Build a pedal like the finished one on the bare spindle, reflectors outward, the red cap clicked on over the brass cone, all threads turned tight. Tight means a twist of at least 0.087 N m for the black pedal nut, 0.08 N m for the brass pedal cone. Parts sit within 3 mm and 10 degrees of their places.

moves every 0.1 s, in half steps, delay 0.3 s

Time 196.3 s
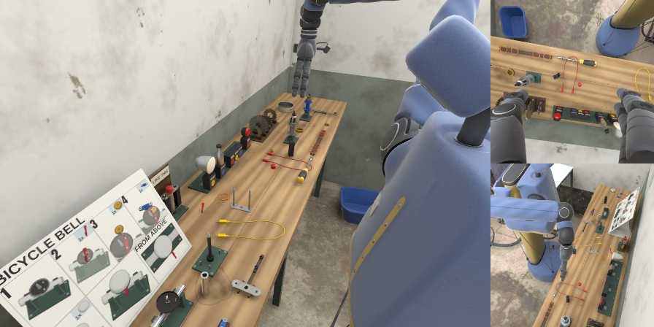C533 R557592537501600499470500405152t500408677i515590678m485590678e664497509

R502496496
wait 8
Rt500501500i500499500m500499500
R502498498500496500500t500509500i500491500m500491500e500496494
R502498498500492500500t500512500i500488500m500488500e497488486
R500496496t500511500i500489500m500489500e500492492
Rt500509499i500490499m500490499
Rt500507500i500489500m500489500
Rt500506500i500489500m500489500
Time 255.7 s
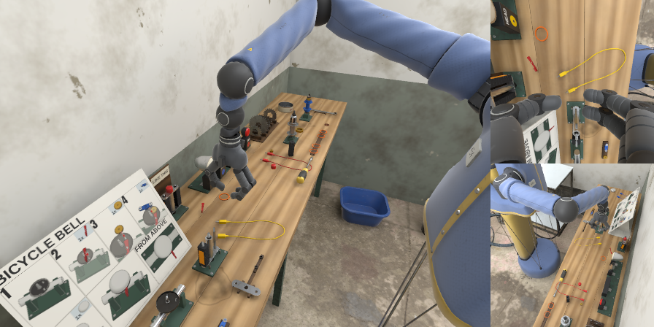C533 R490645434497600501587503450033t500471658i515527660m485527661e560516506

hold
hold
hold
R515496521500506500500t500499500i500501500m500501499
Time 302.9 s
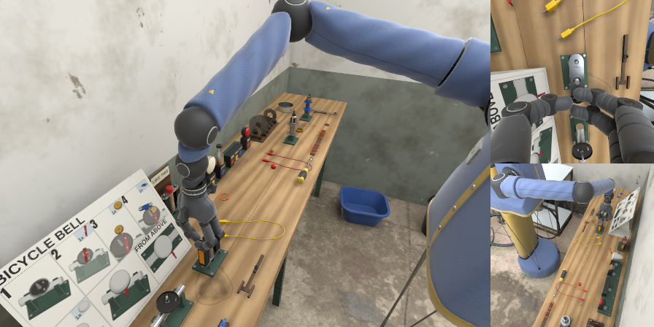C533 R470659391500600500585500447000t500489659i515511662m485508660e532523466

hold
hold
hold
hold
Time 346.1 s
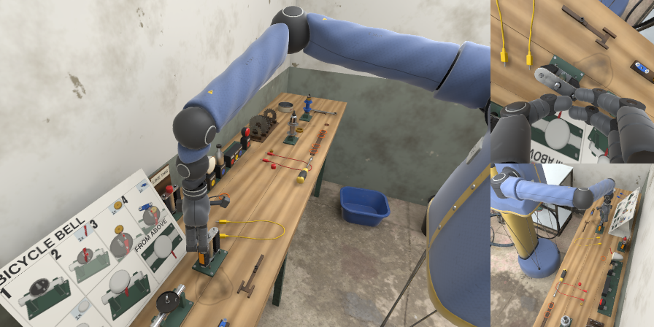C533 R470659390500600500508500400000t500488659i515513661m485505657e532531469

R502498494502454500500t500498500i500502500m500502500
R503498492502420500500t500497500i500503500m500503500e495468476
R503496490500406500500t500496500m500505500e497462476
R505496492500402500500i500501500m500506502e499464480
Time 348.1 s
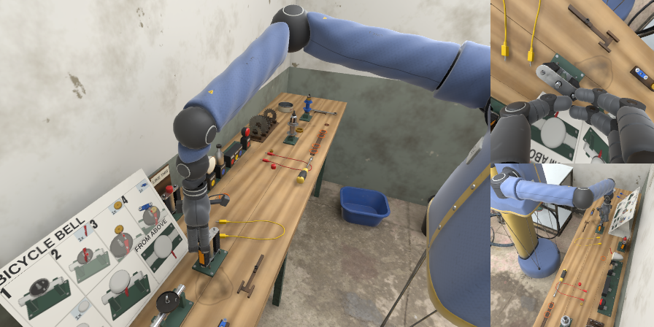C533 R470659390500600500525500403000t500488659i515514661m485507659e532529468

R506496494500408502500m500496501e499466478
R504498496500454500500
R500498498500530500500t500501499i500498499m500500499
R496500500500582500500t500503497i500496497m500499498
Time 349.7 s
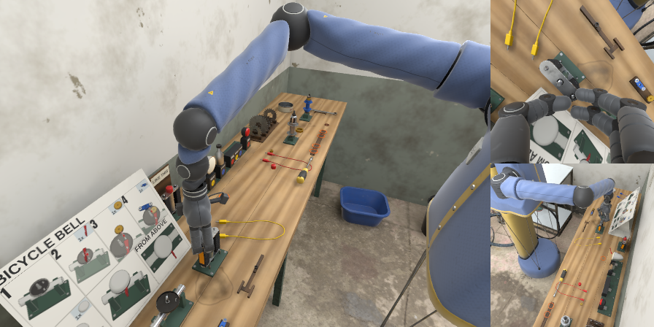C533 R471660390500600500541500409003t500486659i515515661m485509658e532527467

R504498496500454500500m500496501
R500498498500532500500t500501499i500498499m500500499
R496498500500582500500t500503497i500496497m500499499
R496498504500598500500t500505495i500495496m500497498e499546522
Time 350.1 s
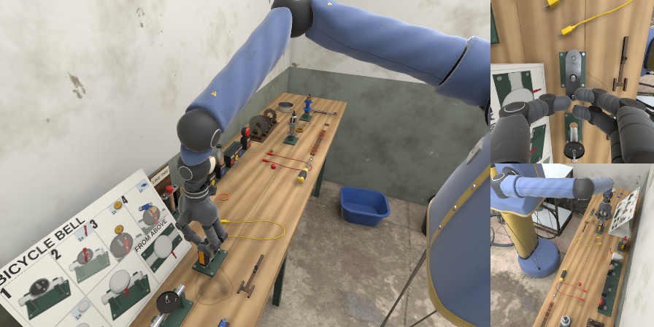C533 R472660389500600500592500461001t500487660i515513661m485510660e532518462

R496498504500600500500t500506495i500494496
R498498502500598500500t500506496e501542520
R498498502500588500500i500493497m500498499
R500498500500554500500
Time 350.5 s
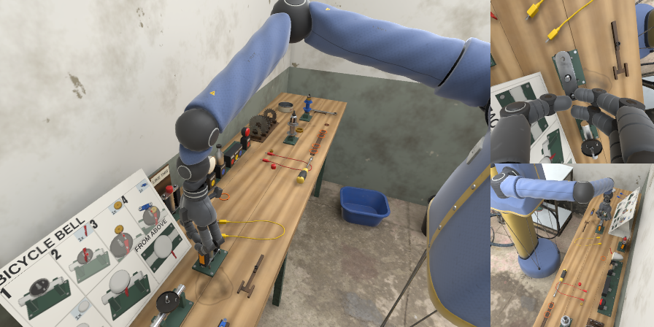C533 R471659389500600500565500424000t500488659i515513661m485508659e532524466

Rt500506496i500492496
hold
hold
R500498498t500503498i500496498
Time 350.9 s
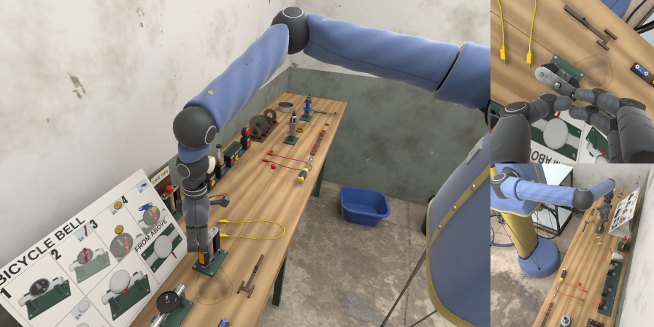C533 R470659390500600500510500400000t500488659i515513661m485505658e532532470

R500498498500490500500t500501500i500499500
R502498494500454500500t500498500i500502500m500502500e497482488
R503498492502420500500t500497500i500503500m500503500
R503498490502404500500t500496500i500504500m500504500
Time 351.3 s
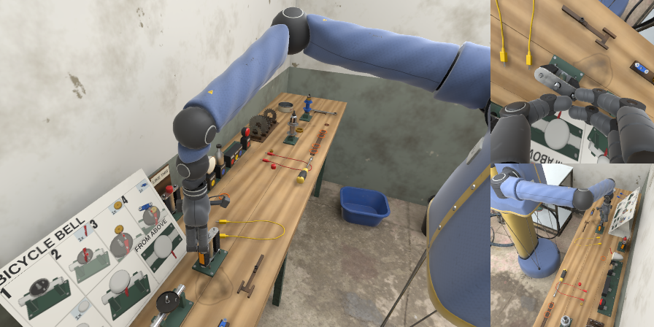C533 R470660390500600500510500401000t500488659i515513661m485505658e532532470

R505498492500402500500i500501500m500506501e497464476
R506496494500404500500t500506499i500494499m500499502e499462478
R506496496500408502500t500506500i500494499
R506498496500452500500i500494500
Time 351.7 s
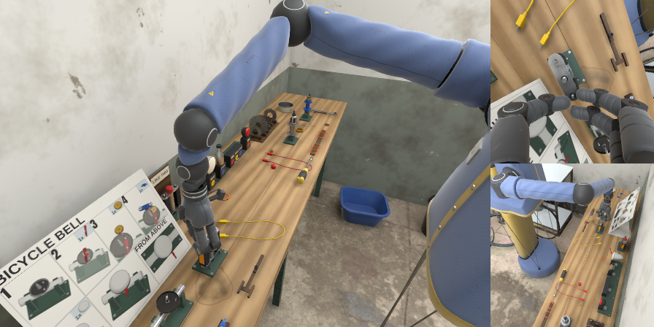C533 R471660389500600500565500424005t500485659i515516661m485508658e532526466

R500498498500530500500t500500499i500498499m500501500e498516506
R496500500500582500500t500502497i500496497m500500499
R496500502500598500500t500505496i500495496m500499498e499544522
R496498504500600500500t500506496i500495496m500497498
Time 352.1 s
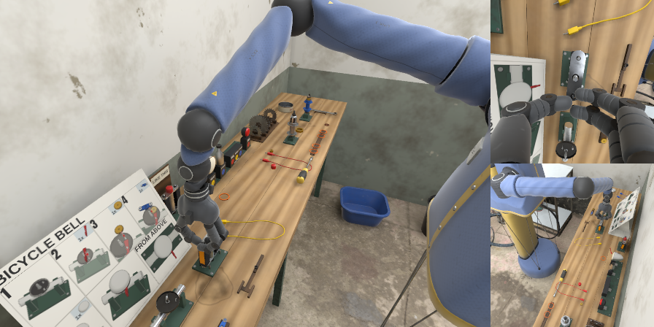C533 R472659389500600501592500460000t500488660i515513662m485507660e532518462

R496498504500596500500i500494497
R500498502500588500500t500505498i500495498e501538516
R500498500500552500500t500501499i500498499m500501500
R502498498500508500500t500499500i500501500m500502501
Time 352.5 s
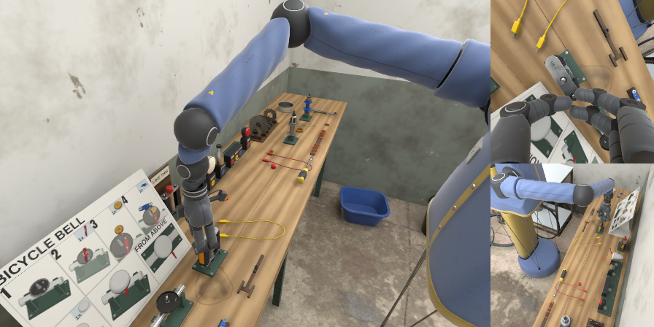C533 R470660390500600500541500409000t500488659i515513661m485506658e532527467

R502498494500458500500t500497500i500502500m500504501
R501498492502418500500t500496500i500503500m500505501e495470478
R503498490502404500500i500501500m500505501e494462472
R505498490500402502500m500505501e499462480
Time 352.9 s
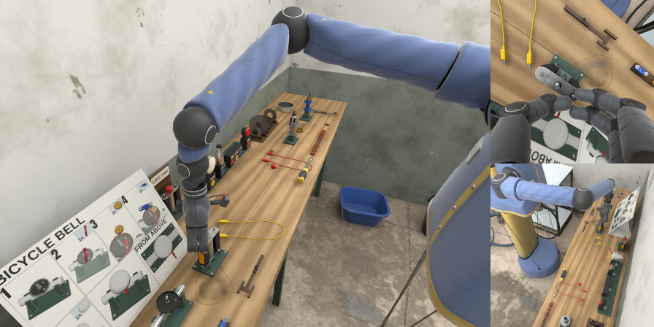C533 R470660390500600500517500401000t500488659i515514661m485506658e532531470

R507496492500404500500t500506500i500494499m500496501e501464484
R506496496500406500500t500506500m500496501e499466478
R504498496500452500500i500494500
R500498498500532500500t500501499i500498499m500500499
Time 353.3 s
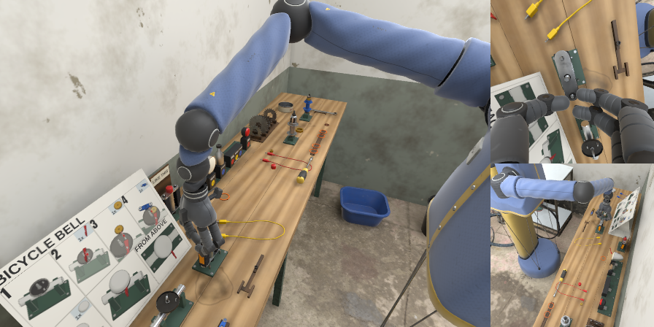C533 R471660389500600500578500438007t500484659i515515661m485512659e532523465

R496500500500582500500t500503497i500496497m500500499
R496498504500598500500t500505496i500495496m500498498e499544522
R496498504500600500500t500506495i500494496m500497498
R498498504500598500500t500507496m500496498
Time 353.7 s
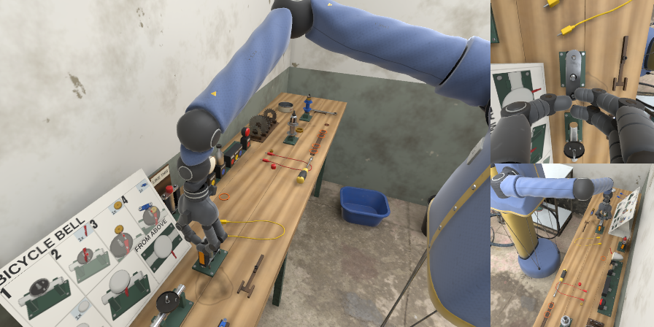C533 R471659389500600500584500446000t500488660i515513661m485508660e532520463

R500498502500588500500t500505497i500495497m500498499e501534514
R500498500500552500500t500501499i500498499m500501500
R500498498500508500500t500499500i500501500m500503501
R502498494500458500500t500497500i500502500m500505501
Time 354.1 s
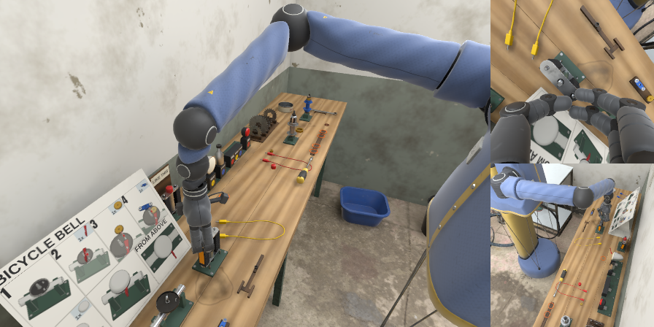C533 R470660390500600500525500403000t500488659i515513661m485505658e532529469

R503498492502420500500t500496500i500503500m500505501
R503498490502404500500i500501500m500505501
R505498490500402500500m500504501e497462476
R506496494500404502500t500506499i500494499m500497501e499458476
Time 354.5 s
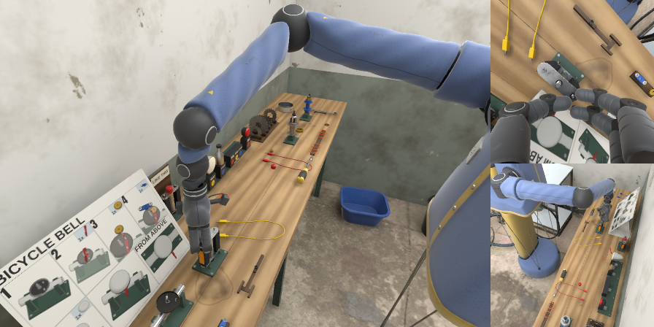C533 R471660390500600500533500405002t500487659i515514661m485508658e532530469

R506496496500406502500t500506500m500496501
R504498496500452500500i500494500
R500498498500532500500t500500499i500498499m500501500
R496500500500584500500t500502497i500496497m500500499e499540520
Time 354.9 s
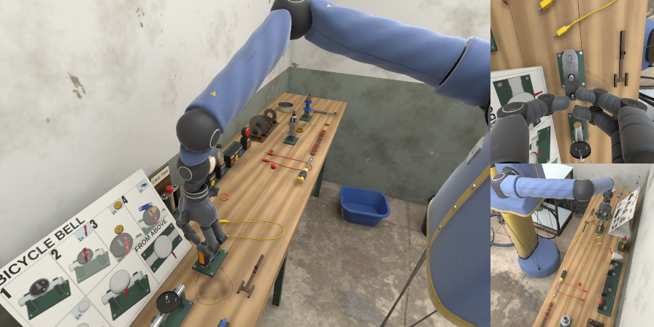C533 R471660389500600501588501453003t500487659i515513660m485511660e532521463

R496500504500598500500t500505496i500495496m500498498
R496498504500600500500t500506496e501544524
R498498504500598500500t500506496i500494497m500497498
R498498502500588500500m500498499
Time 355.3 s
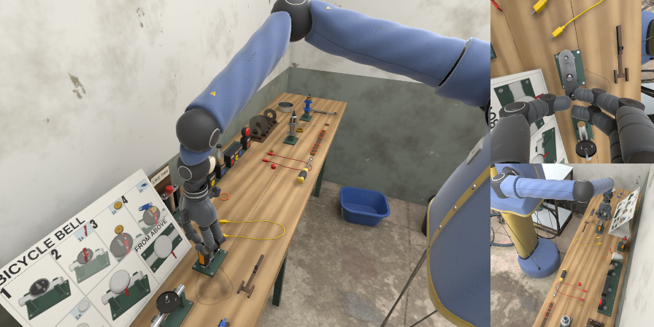C533 R471660389500600500572500431001t500487659i515512661m485509660e532522464

R500498500500554500500i500493497e500522508
R500496500500518500500t500506497m500499500
hold
hold
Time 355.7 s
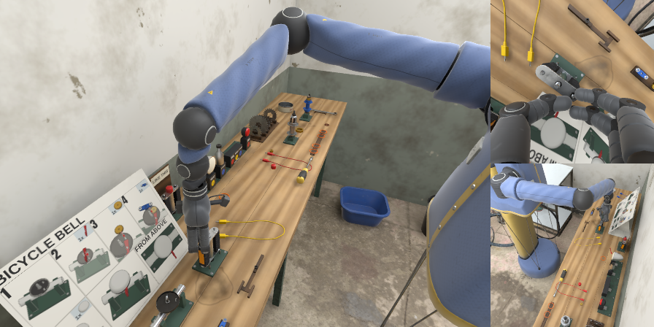C533 R470660390500600500512500401000t500488658i515513661m485506658e532531469

R502498496
Rt500505497i500494497m500499500
R502498496500498500500t500501499i500498499
R500498496500490500500t500499500i500501500m500501500
R502498494500456500500t500497500i500502500m500503500
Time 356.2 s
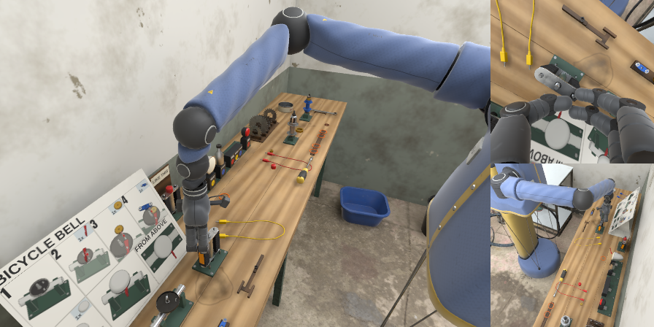C533 R470660390500600500509500400000t500488659i515513661m485505658e532531470

R503498492502420500500t500496500i500504500m500505500
R505498492502404500500i500502500m500506500e494464474
R505498490500402500500i500500499m500506501e497462476
R505496492500404500500t500506500i500494499m500498502e499462478
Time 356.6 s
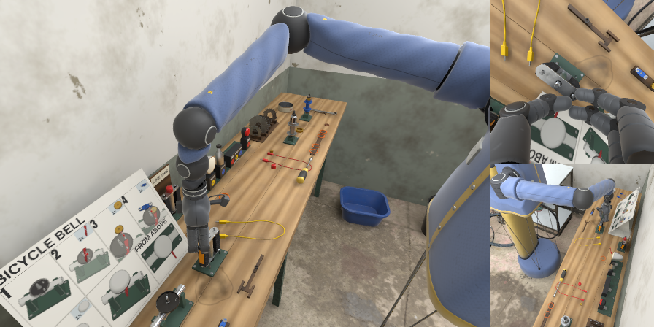C533 R470660390500600500524500403000t500487659i515514661m485506658e532530469

R506498496500408500500t500506500m500498502e501464482
R504498498500454500500i500494500
R500498498500532500500t500500499i500499499m500501500
R496498500500582500500t500502497i500497497m500499499
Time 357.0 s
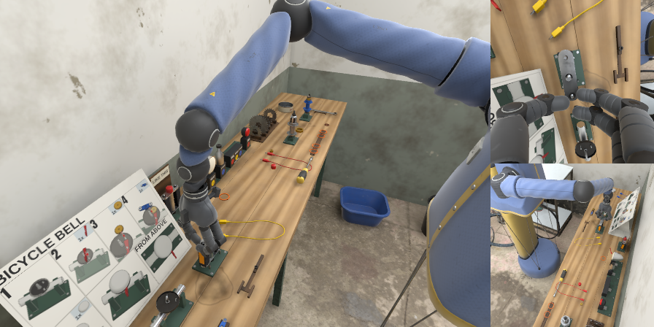C533 R471660389500600500584500445006t500485659i515515661m485511659e532521463

R496498504500596500500t500505496i500495496m500498498e499544522
R496498504500598500500t500507496m500496498
R498498504500598500500t500506496i500494497e501542520
R500498502500588500500t500504498i500495498m500499500
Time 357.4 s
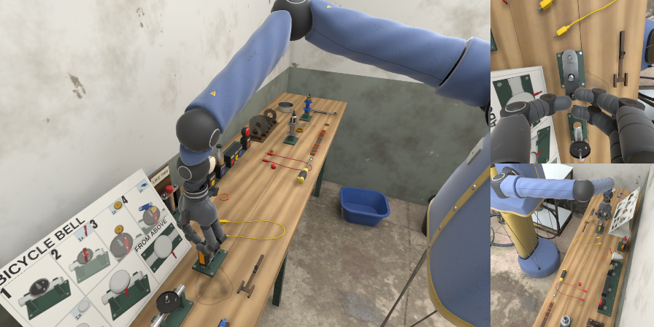C533 R471660389500600500584500445001t500487660i515513661m485509660e532523465

R500498500500552500500t500501499i500498499m500501500
R500498498502508500500t500499500i500501500m500503501
R502498494502458500500t500497500i500502500m500504501
R503498490500418500500t500496500i500503500m500504501e497466480
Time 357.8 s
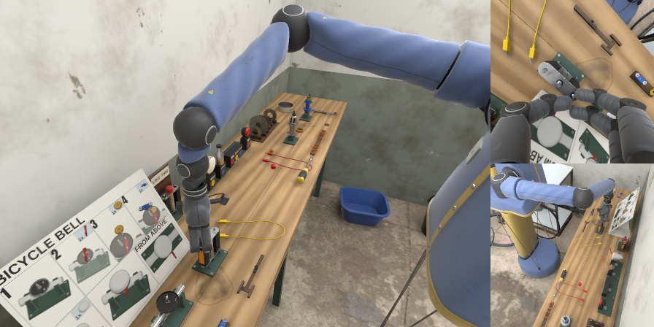C533 R470660390500600500517500401000t500488659i515514661m485506658e532531470

R503498490500404500500i500501500m500504501
R505496492500402502500i500499500m500504501
R506496494500404500500t500506500i500494499m500496501
R506498496500408500500t500506500m500496501e499464478
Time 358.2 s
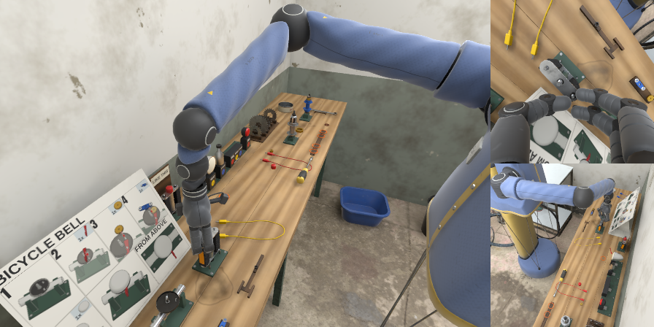C533 R470660390500600500532500405003t500487659i515515661m485509659e532528467

R504498496500452500500i500494500
R500498498500532500500t500501499i500498499m500500499
R496498500500582500500t500503497i500496497m500499498
R496498502500598500500t500505496i500495496m500498498e499546522
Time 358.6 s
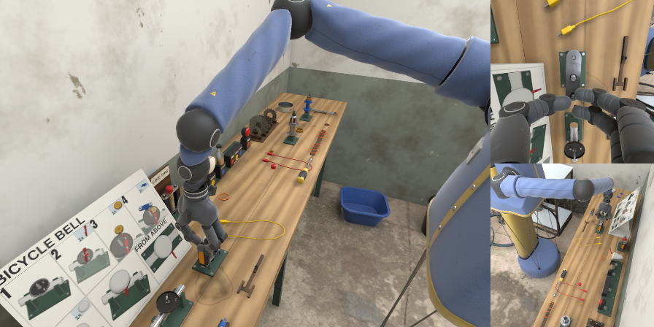C533 R471660389500600500592500461001t500488659i515513661m485509660e532519463

R496500504500600500500t500506495i500494496m500497498
R498498504500598500500t500507496m500497499e501542520
R500498504500588500500t500505497i500494497
R500498500500552500500t500502499i500498499m500501500
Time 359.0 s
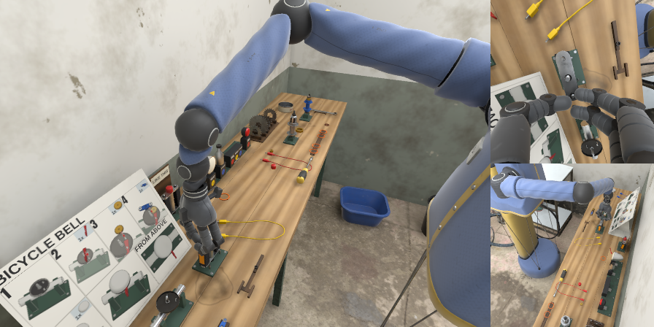C533 R471659389500600500565500424000t500488659i515513661m485508659e532525466

R500498498502508500500t500499500i500501500m500503501
R501498492502458500500t500497500i500502500m500504501
R503498490500418500500t500496500i500503500m500505501e497468482
R503498492500404500500i500501500m500505501e497460476
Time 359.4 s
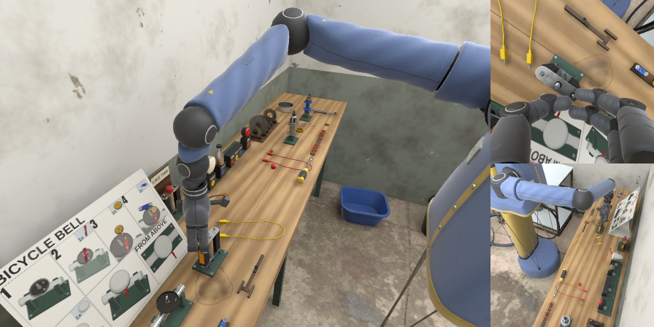C533 R470660390500600500512500401000t500488659i515514661m485505658e533532470

R505496492500402500500m500505501e497464476
R506496494500416500500e499470482
R504498496500442502500i500499499
R504498498500466502500
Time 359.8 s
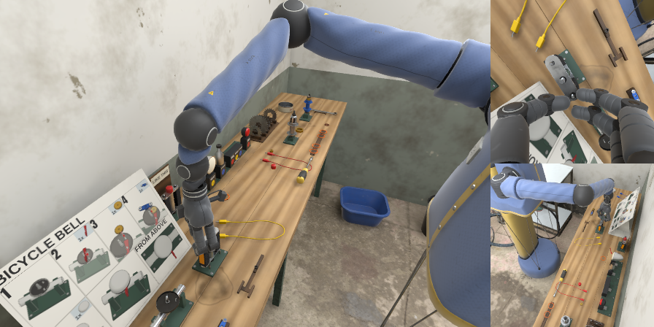C533 R471660389500600500558500418006t500485659i515516661m485510659e532526466

hold
hold
R500498496
hold
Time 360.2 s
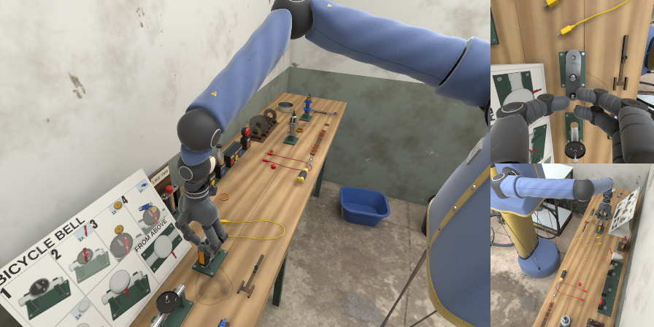C533 R472660389500600500589500454008t500484659i515515660m485513660e532520464

hold
hold
R498498498500542498500
R496498500500580498500t500503499i500498500m500498500e497538514
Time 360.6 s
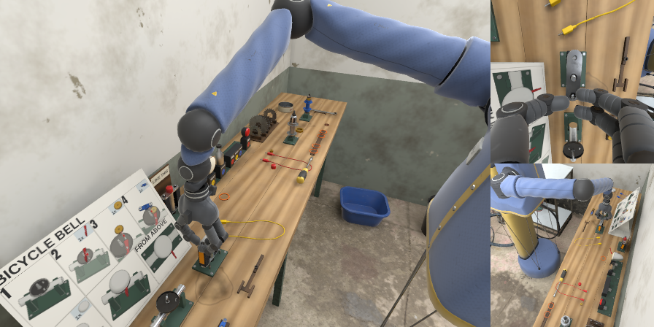C533 R471660389500600500589500455008t500484659i515515660m485514660e532520464

R498500502500560500500t500506499i500495500m500495500
Rt500505500
R502500498502504500500t500504500i500499500m500495500
R502498496502504500500t500501499i500497498m500500499
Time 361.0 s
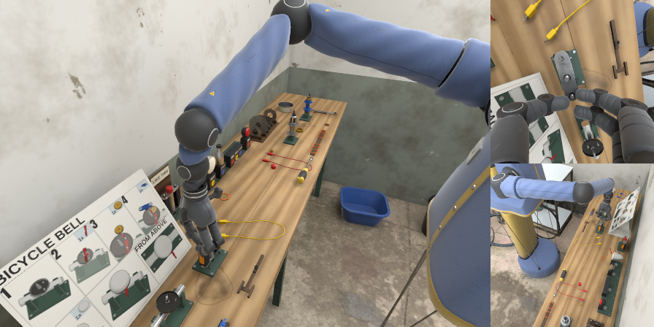C533 R471660389500600500567500426006t500485659i515514660m485513660e532524465

R500498498500526500500t500506495i500493496m500496497
R498496500500554500500t500512491i500488493m500492494
R498496500500544500500t500514490i500486492m500490494
Rt500515490i500485492m500492496
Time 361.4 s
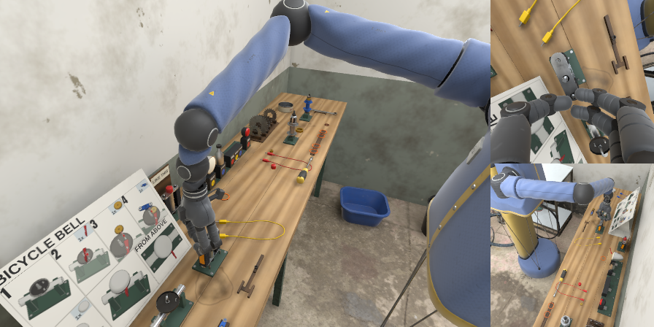C533 R471660389500600501561500420000t500488659i515513661m485509659e532525466

R502496496500502500500t500515490i500484491m500495498
Ri500483491m500495498
R502498496500502500500t500516490
R500498498500526500500t500516489i500482490m500495497
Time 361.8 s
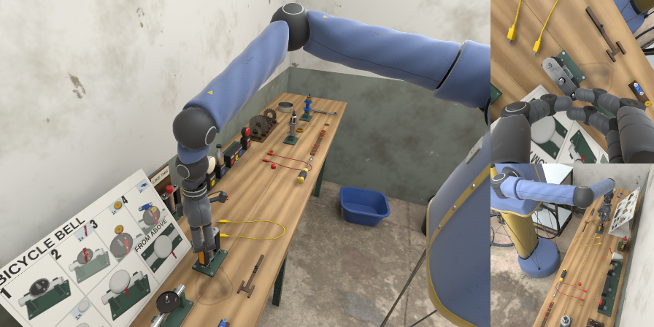C533 R470659390500600500540500408000t500489659i515514661m485502655e532529468

R500498500500552500500e500520508
R502498500500544500500
hold
R502498496502504500500
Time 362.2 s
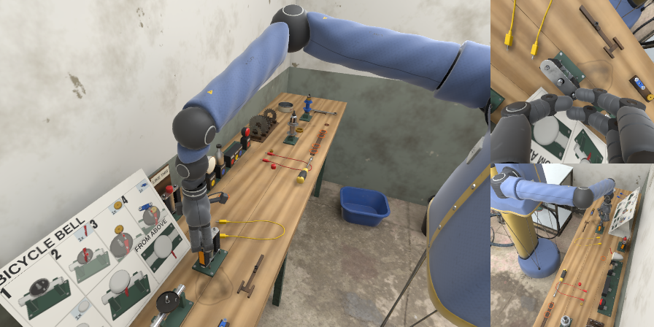C533 R470659390500600500526500404000t500489659i515514661m485501656e532530469

hold
hold
R500498498500508500500
R500498498500516500500
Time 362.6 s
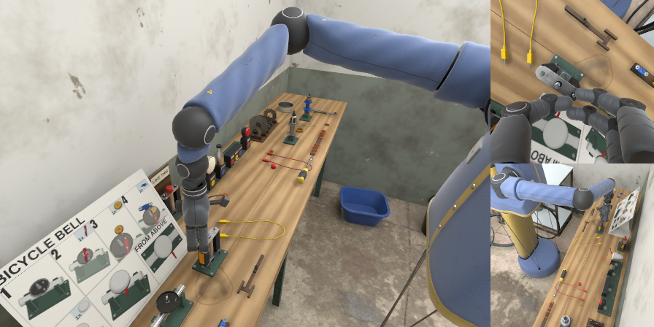C533 R470659390500600500513500401000t500489659i515514661m485501656e532531469

R500498498500514500500
hold
hold
Rt500510494i500488494m500497498
